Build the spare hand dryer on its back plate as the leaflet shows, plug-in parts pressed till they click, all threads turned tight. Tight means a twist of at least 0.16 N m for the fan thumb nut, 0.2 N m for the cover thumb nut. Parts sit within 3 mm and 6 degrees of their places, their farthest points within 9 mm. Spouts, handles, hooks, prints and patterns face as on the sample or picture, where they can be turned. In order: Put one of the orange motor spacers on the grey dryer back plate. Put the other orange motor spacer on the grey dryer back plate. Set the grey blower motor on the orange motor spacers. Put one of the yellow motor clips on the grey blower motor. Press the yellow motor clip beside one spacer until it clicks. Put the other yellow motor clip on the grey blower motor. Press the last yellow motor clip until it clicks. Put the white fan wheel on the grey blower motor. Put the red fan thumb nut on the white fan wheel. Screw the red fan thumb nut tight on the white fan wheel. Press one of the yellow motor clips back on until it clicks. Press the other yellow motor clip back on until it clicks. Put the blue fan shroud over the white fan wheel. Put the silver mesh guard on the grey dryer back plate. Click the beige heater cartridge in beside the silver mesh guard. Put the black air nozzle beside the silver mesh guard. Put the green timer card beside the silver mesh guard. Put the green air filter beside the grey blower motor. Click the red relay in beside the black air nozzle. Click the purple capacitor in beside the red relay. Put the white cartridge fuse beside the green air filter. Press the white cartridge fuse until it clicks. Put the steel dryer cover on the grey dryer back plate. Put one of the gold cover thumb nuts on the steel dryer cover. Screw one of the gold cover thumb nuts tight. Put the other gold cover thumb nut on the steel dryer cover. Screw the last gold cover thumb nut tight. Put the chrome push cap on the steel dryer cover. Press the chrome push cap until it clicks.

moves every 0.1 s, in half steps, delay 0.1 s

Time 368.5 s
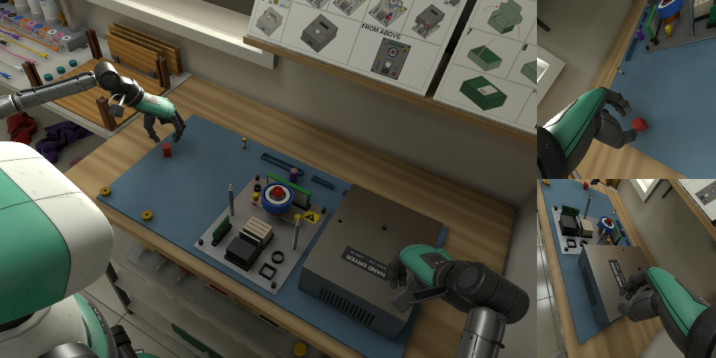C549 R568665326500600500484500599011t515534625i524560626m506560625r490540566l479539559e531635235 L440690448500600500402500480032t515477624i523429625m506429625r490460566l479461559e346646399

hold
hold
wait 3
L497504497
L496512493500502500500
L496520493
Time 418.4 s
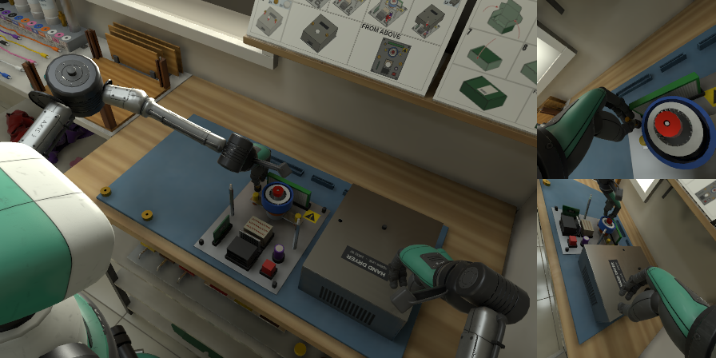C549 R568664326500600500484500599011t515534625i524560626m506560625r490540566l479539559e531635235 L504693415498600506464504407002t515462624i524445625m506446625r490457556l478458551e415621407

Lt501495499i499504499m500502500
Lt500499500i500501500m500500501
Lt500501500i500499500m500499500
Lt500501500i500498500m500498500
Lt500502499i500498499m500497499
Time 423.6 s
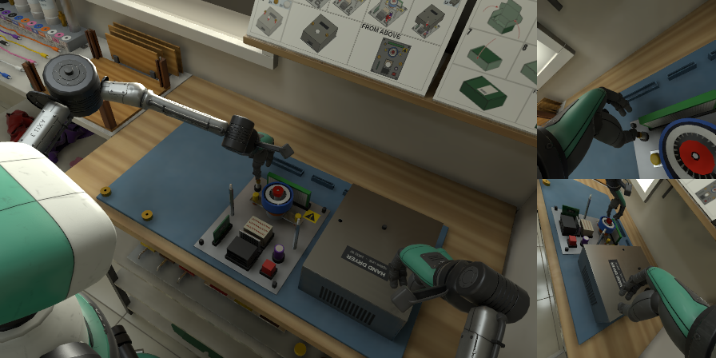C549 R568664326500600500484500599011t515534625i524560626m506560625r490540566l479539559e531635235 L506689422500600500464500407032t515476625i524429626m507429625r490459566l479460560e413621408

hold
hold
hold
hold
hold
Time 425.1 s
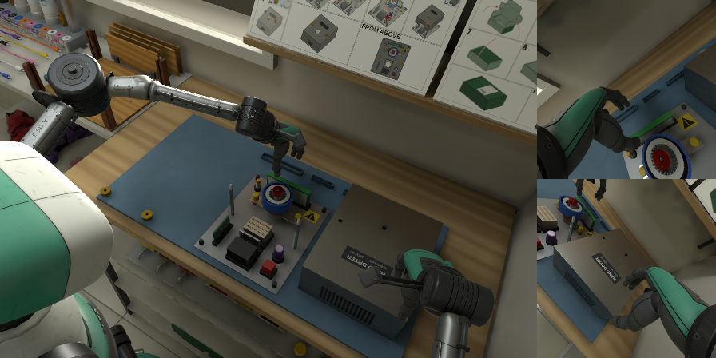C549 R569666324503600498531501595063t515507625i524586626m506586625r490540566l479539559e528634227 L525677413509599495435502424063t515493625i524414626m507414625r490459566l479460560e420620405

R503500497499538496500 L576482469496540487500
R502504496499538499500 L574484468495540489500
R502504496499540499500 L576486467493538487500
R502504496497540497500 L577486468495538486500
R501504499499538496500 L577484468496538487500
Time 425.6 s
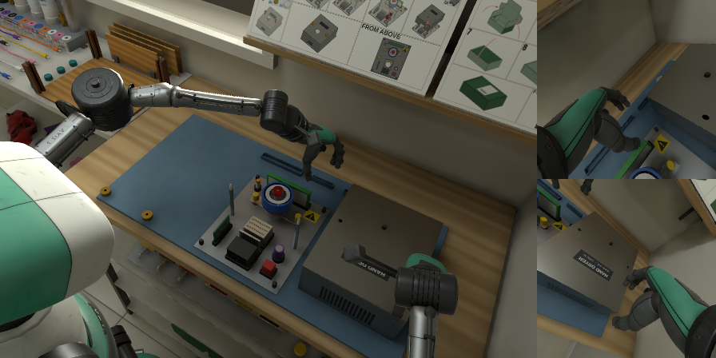C549 R570667323504600495562502579064t515507625i524586626m506586625r490540566l479539559e528633227 L545673405515598486413507451064t515493625i524414626m507414625r490459566l479460560e431627401

R501504499499538496500 L576484469496538487500
R502504496499538496500 L572486471496536487500
R502502496499538499500 L556490477496528490500
R502502496499540499500 L537492484496518493500
R502504496497540497500 L519496493499510496500
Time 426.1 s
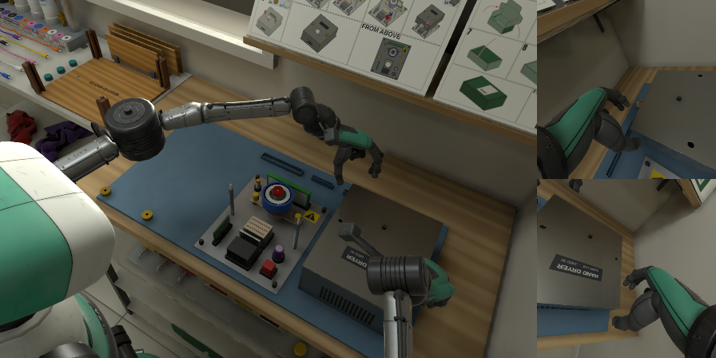C549 R571668322504600492585501552064t515507625i524586626m506586625r490540566l479539559e529632230 L561670398518596478404513476064t515493625i524414626m507414625r490459566l479460560e446635390

R500504497499538496500e506488524 L506498497
R501504499499538496500
R503502497499538496500
R502504496497538497500
R502504496499538499500
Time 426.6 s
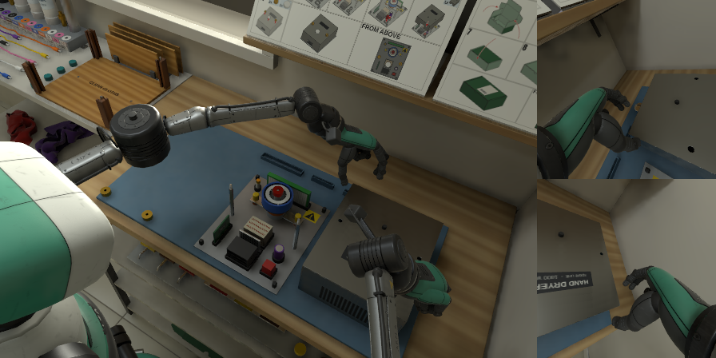C549 R571669321504599490598498520064t515507625i524586626m506586625r490540566l479539559e531630237 L562669398519596478404513477064t515493625i524414626m507414625r490459566l479460560e447635389

R501502499499532499500
R501502499499522499500
R500500497499512499500
R499500499
hold
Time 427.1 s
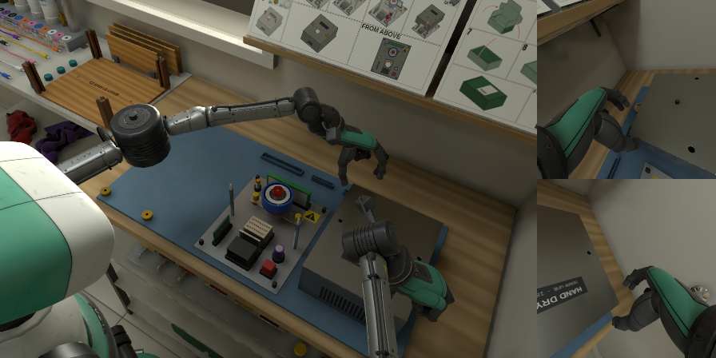C549 R571670321503599488600497502064t515507625i524586626m506586625r490540566l479539559e532629241 L562669398519596478404514477064t515493625i524414626m507414625r490459566l479460560e447635389

hold
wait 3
R500510500 L500510503
R497522500 L500522506
R497536503e501506501 L500536506
R499544501e501506499 L498544504501498499500e491514511
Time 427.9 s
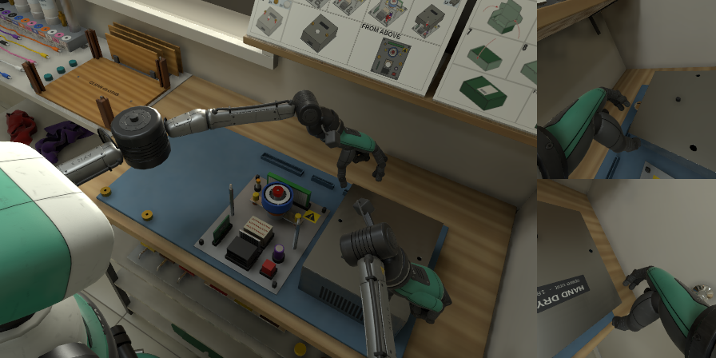C549 R571674321503599488600497503064t515507625i524586626m506586625r490540566l479539559e532630241 L562674399519596478404513477064t515493625i524414626m507414625r490459566l479460560e447637389

R499546501 L499548501e493516510
R499546501 L499546499e497518506
R497538506 L500540494e501518501
R497528511 L502530490
R495514515 L505516485
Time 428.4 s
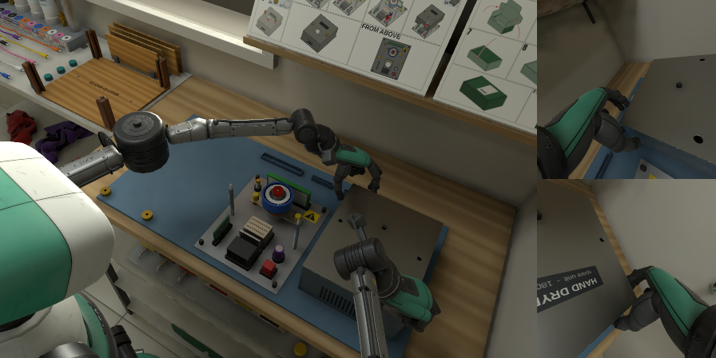C549 R571685322503599488600497502064t515507625i524586626m506586625r490540566l479539559e533633243 L562685398519596478404514477064t515493625i524414626m507414625r490459566l479460560e446642390

R495504518 L505504479
R495500521 L503500480
R495498521t503501500 L505500482t502499500
Rt506506500i500497500m500497500r500500499 Lt503498500m500501500
Rt508517500i500492500m500492499r500500497l500500498 L503500483t503489500i501507500m499505500r500500499l500500499
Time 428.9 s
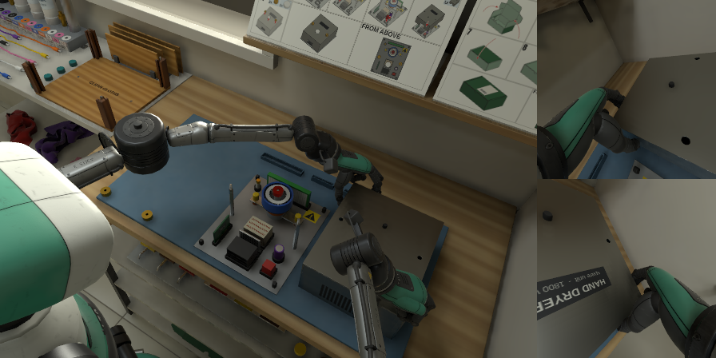C549 R570685325503599488600497502067t509505624i523588626m506586625r490540566l479539559e533633245 L563685396519596479404514476066t512494624i522411625m507414625r490459566l479460560e446642390

Rt509528498i500485499m500487498 Lt504479499i501512500m499510499r500500497l500500497
Rt509524498i500486499m500490498r500500497l501500497 Lt504474497i501515499m499511498
Rt509510500i501491500m500499500r500500497 L503498483t505484499i502511500m500505499r500500497
R501488510500498500500t510502501i501494500m500503500l501501498 L502488482497502500500t505492500i502509500m500498500r500500497l501499498
R507478507500492500500t510499501i501496500m500505500r500500497l500500498 L499478476497496500500t506497501i502508501m501496501l501499498
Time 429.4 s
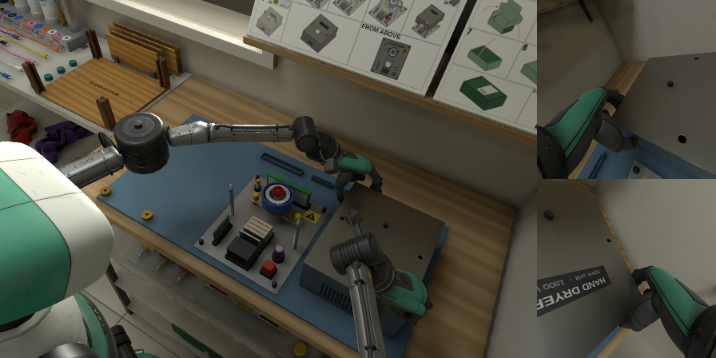C549 R570685325503599488600497503053t508515623i522587625m506578624r490540562l479540556e533633245 L563685396519596479404514475058t510489624i521409625m506422624r490459562l479460557e446641390

R527478499500480500500t509498501i501497500l500500498 L490478463499484499500t506499501i502507501m500496501r500500497l501499498
R546482490500468500500t508498501m500504501r500501498l500500498 L477484447500472500500t507499501m500496501l500500498
R554488487500462500500t507499501i501498500l500501499 L471490437499466499500t507500500i503506500r499499498e476436515
R554492490500460500500t507501501m500502501r500502500l500500501 L468494437499464499500t506498500i503507500r499499500
R551496496501460499500r500501502 L468496440499462499500t507491500i503512500m500503499
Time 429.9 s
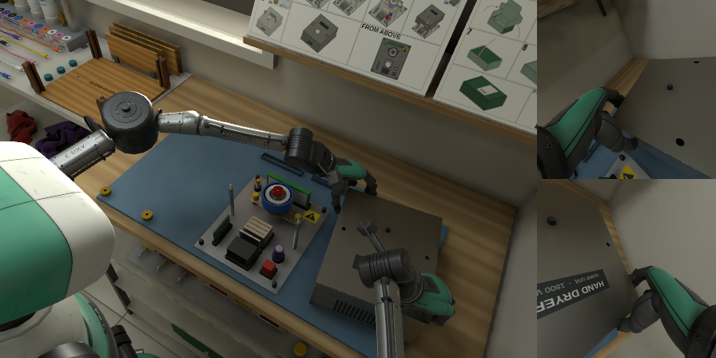C549 R582683322505599489596498529066t509505624i523588625m506584625r490541559l478540553e532634238 L557683387524596484414513451066t510493624i521408625m506417625r490459559l479459554e441629394

R547496500501460499500t507503501m500501500l501499502 L466494441499462499500t508481499i503517500m500508498
R542496507500460500500t509509501i500497501m500499500 L466494438500462500500t508480499r500499498l500499499
R538496511500460500500t509514501i500495501m500497500r500500499l501500500e499496499 L466496438501462499500t508485500i502513501m500503500l500499498
R534496515501460499500t509521500i500492500m500494499r500501498l500501498 L468496437501462499500t507490500i502510501m500499501r500499497
R531498518501460499500t510526499i500490500m500492499r500500497 L468496437499464499500t507493501i501509501m500497501
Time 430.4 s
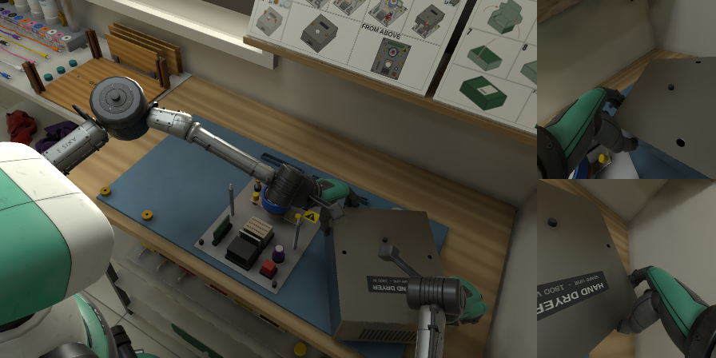C549 R593682322509599492579498561064t509506624i522587626m506582625r490541560l479540555e531635235 L548683374528596494437514424062t511491624i522408625m506421625r490458557l478459552e442621390

R526498525501460499500t510522499r500501497l500501498 L469494436500464500500t507496500i501508500m500496500e526480464
R520498527501460499500t510517500m500498500l500501498 L469494436500462500500t506497500i502508500r500500501e531482454
R513498531500460500500t511512500i500492500m500501500r500501498 L471494437500460500500t505496500m501499500l501501501e535486447
R508498534500460500500t511508501i500494500m500502500l500501498 L471494437500462500500t506493500i502509501m501501500e532492450
R499498540500460500500t510507501m500503500l500500499 L469494438501462499500e537512457
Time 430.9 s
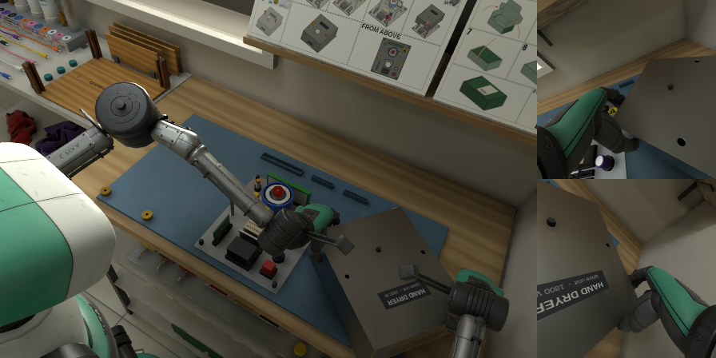C549 R600682326511599495552498585060t509507624i522587625m506578625r490542557l478542552e533637240 L539683359528596504467514407065t512493624i522408625m506417625r490458558l479459552e449618380

R492498544501460501500t509506501i501496500m500503500r499500501l500500501 L466492441501462499500t505494500r500500499l500499500
R485502545501462501500t508505501r500499502l501499502 L469498444500462500500t504496500i502508500m500499500r500500499e533542466
R485504542501466499500t508506501i501497500m500502501r500499503l501499503 L474496450500466500500t504498500i502507500m500498500r500500501l500500501e531546468
R485512531501476499500t508506501i501498500r500499503l501499503 L484506466500478500500t503499500r500501502e522544479
R487518518t508506501r500499503l500499503 L492512483501490499500r500501503l501501503e513534490
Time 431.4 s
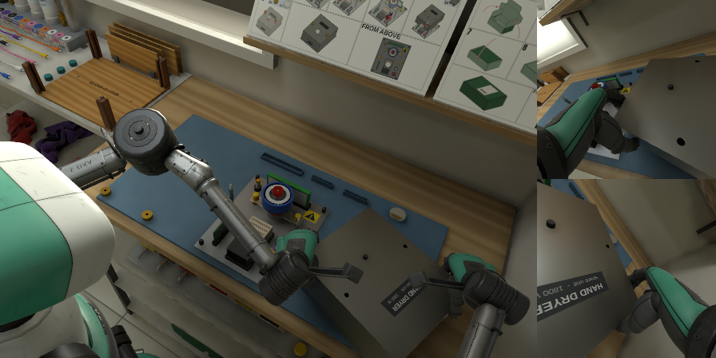C549 R599683334513599500524497597065t508503623i522586625m506582625r490541560l479540554e534639249 L532684348526596513497514401065t513492624i523406625m507416625r490458558l478459553e456627372

R490518512m500501500r500499503 L499512493t502500501i501507501m500499501r500501503e506520497
R491514511499500501500l500499502 Lt501501500r500501503l501501503e501506499
Rr500500502 Lm500499500
Lt500499500i501509501r500500502
R493508510500500500500t508507501m500499500 L501502499497502500500t501496501m500501500r500500501l500500501
R497508508t503502501i500499500m500499500r500500499 L496502498t500498501i501507501m500499500r500500501l500500501
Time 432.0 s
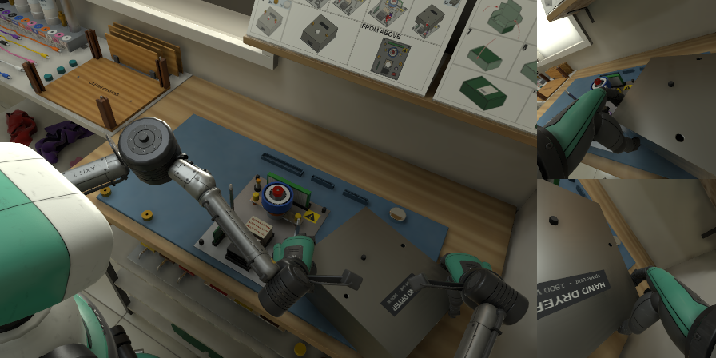C549 R599684335512599500523497597067t507503623i523587625m506583625r490541563l478539557e534640249 L531685347526595514499515401067t515492624i523406625m507415625r490459563l479460557e457629372

R503508509t500499500i500501500m500501500 L489500497t500504500i501504501m500495500r500500502l500500502e497510511
R510506510t500498500i500502500m500502500 L484500498t500508500i501501501m500491500e495516515
R515502507t501498500i500503500m500503500 L480500499t500508499r500500502l500500502e495516515
R518496505t501498500i500503500m500503500 L480498502i500499500
R517492500t503495500i500505500m500507500r500500501 L480494502r500501501
